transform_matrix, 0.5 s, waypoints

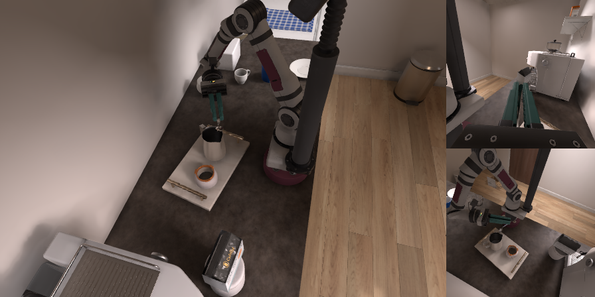R 220 75 300, -39 92 -7, 92 39 0, 8. Camera -11 640 928, 23 -57 -79, -96 -28 -7
matrix: -0.029 0.919 -0.394 0.220 0.068 0.395 0.916 0.075 0.997 0.000 -0.073 0.300; gripper: 0.008

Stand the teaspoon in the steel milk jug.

matrix: 0.023 0.981 -0.191 0.267 -0.102 0.192 0.976 0.042 0.995 -0.003 0.104 0.294; gripper: 0.000
